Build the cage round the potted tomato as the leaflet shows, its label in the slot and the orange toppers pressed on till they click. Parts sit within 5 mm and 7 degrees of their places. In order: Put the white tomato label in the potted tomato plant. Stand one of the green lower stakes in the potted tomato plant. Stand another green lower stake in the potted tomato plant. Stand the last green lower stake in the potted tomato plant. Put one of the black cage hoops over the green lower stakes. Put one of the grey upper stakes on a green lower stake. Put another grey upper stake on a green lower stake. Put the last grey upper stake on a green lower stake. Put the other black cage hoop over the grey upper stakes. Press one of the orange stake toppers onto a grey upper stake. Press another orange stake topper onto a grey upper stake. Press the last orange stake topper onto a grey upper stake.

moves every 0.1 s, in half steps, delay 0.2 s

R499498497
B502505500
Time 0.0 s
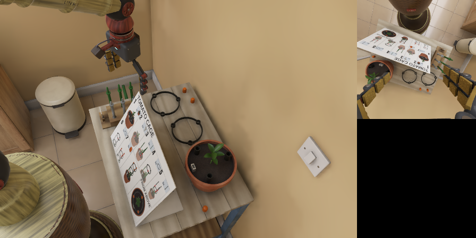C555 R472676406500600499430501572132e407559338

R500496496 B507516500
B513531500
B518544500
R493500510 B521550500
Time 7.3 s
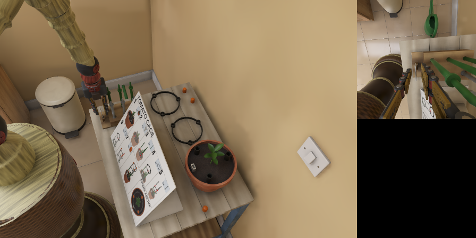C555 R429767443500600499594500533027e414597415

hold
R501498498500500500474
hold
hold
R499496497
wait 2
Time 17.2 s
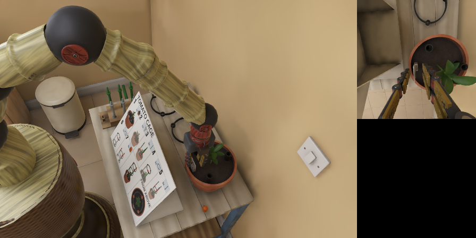C555 R529741369500600500594500533034e458594359

R495464502
R492438503
R481416509
R460404522
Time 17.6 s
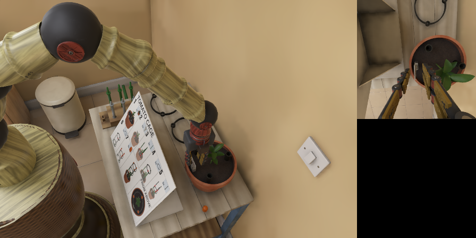C555 R528735369500600500594500533034e454590359

R438408536500500500500
R422420546
R414436556
R409450562
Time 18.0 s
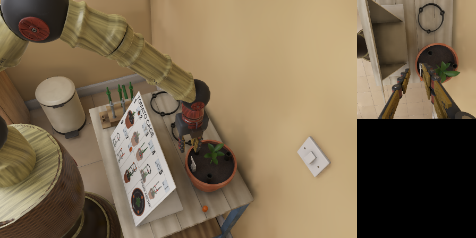C555 R520719374501600500594499533034e444581360

R406462568
R405472571
R404480573
R405488576
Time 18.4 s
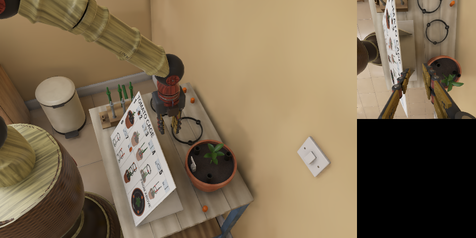C555 R500709388501600500594499533034e424570364

R404496578
R408502579
R410506580
R413512582
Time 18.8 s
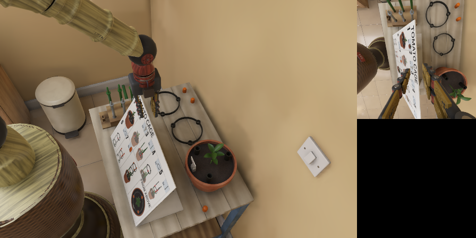C555 R481708404501600499594499533034e413567367

R412518584
R415522583
R419526584
R421532585
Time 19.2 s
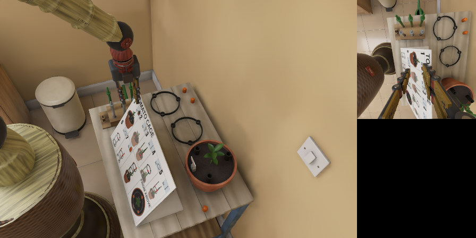C555 R464711420501600499594499533034e408567373

R424536587
R427542586
R432548584
R438554580
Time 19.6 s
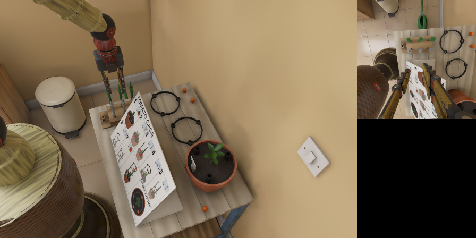C555 R449719438501600499594499534034e406570383

R450558568
R465560544
R481564522
R495570506
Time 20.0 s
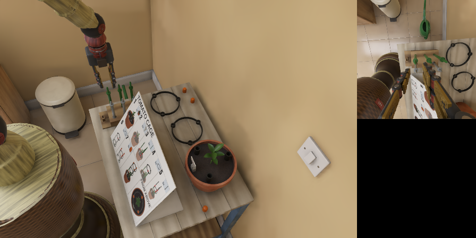C555 R439730452501600498594500534034e407577397

R500568500
R500554496
R499532497
R499512497
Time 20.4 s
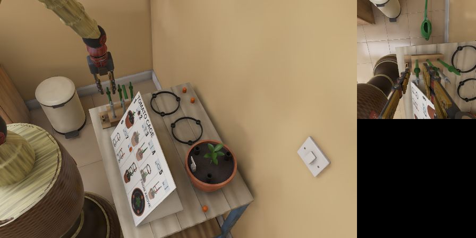C555 R438744453500600499594500534034e411584405

hold
R501496498502500501500
hold
hold
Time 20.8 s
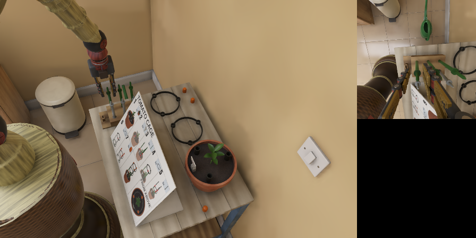C555 R438745453500600500594500534034e412585406

hold
hold
R500498496
R502498495
hold
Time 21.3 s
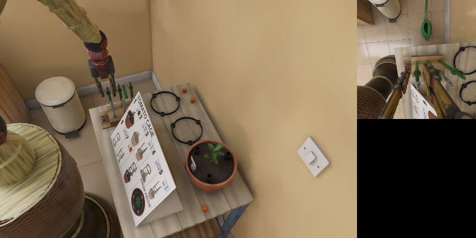C555 R438746453500600500594500534034e412585406

R502496496
hold
hold
R499496497500500500466
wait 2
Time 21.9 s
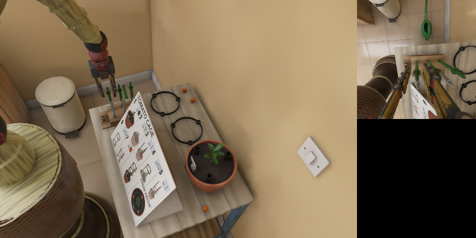C555 R438746452500600500594500534034e412585405

hold
hold
hold
hold
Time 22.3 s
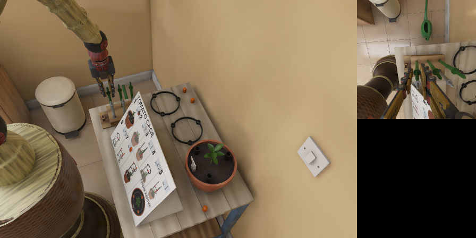C555 R438746452500600500594500534017e412585405

hold
hold
hold
R501492498
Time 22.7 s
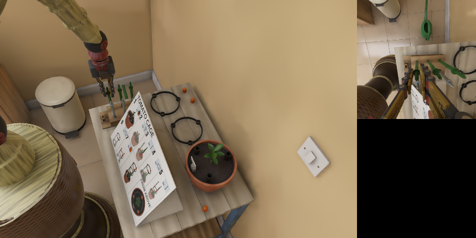C555 R438746452500600500594500534016e412585405

R501480498
R499460497
R500440496
R500422496
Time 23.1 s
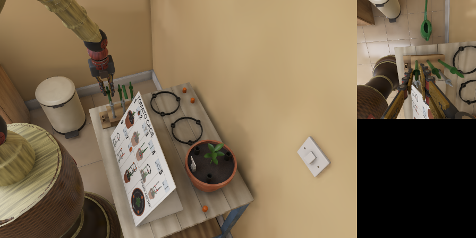C555 R438742452500600500594500533016e411583403

R502402496
R505386498
R512378497
R518376495
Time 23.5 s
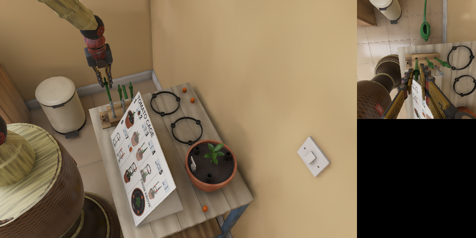C555 R439724452500600501594499533016e405574393

R525378494
R533380495
R541384492
R551386490
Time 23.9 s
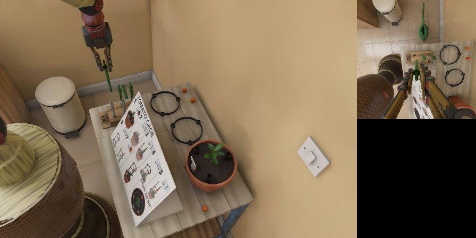C555 R443700452500600501594500533016e400566381

R559392485
R569398483
R578406478
R586416475
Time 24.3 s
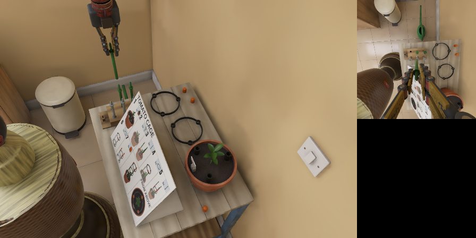C555 R455679449500600500594500533016e399562374

R593426469
R599436465
R604446459
R605456455
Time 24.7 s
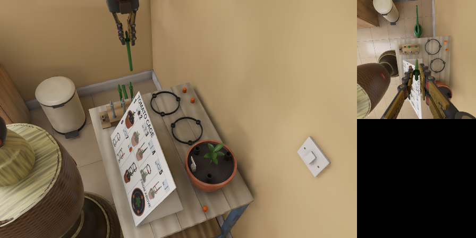C555 R473664444499600500594501533016e403561372

R608466449
R609476448
R607486442
R606492440
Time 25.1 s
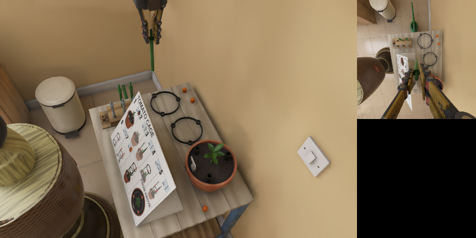C555 R492657437499600500594501533016e410563373

R605500437
R602508434
R598516432
R594520430
